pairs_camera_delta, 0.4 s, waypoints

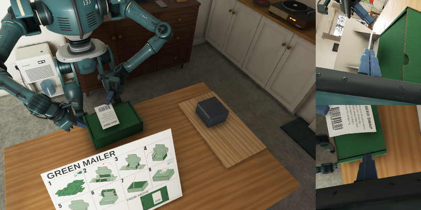R -313 84 896, 43 42 80, 47 65 -59, 0. L -231 -10 989, -20 77 -61, -8 61 79, 0. Base. Camera 1688, 4 -67 -74

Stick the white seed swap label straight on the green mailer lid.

R: position x=+37 y=-7 z=+15 | L: position x=-1 y=+9 z=+15 rotation rx=+0.0 ry=-0.7 rz=-0.7 grip=-1 | base forward=+0 left=+0 turn_left=+0.0
